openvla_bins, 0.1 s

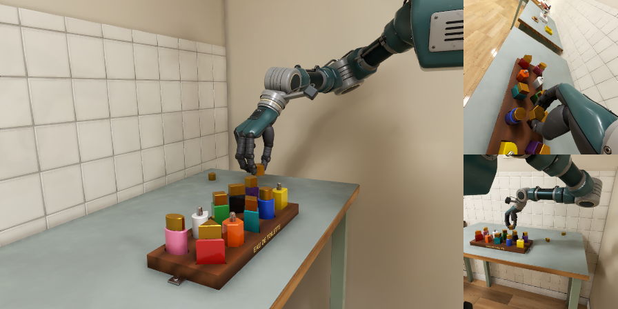R 59 28 790, 2 98 19, -77 14 -62, 23, tips 15 27 124, 24 65 126, 6 64 125, -10 43 56, -22 42 51. Base. Camera 316, -3 -98 -18

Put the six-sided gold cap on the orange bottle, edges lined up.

121 131 111 128 137 130 20 128 128 128 128 128 128 128 128 128 128 128 128 128 128 128 128 128 128
